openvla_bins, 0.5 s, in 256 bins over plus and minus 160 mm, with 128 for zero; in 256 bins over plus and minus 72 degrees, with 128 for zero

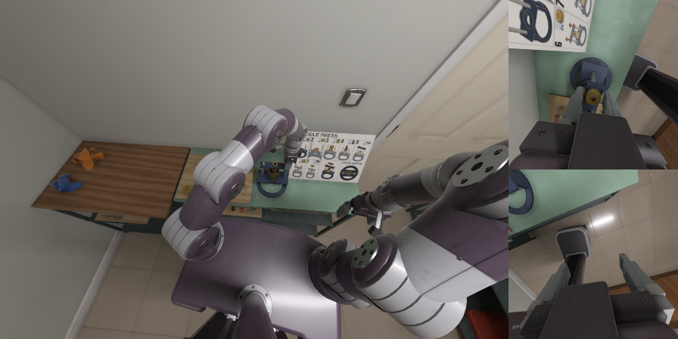R 358 168 604, 0 52 85, 97 20 -12, 94. L 163 -29 842, 0 52 85, -4 85 -52, 38. Camera 934, 0 -52 -85

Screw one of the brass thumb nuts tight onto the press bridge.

128 128 128 128 128 128 255 128 128 128 129 74 38 103
